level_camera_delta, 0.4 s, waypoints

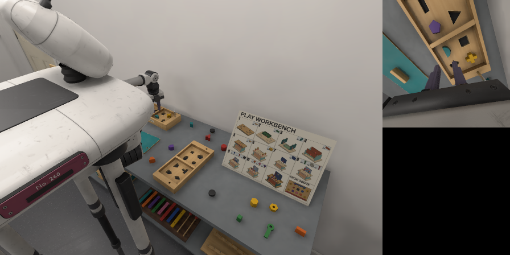R -244 721 1144, 0 100 0, 81 0 59, 29. Base. Camera 1651, -2 61 80, 100 3 0

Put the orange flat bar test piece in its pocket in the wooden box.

R603500379499554499497 B500500500
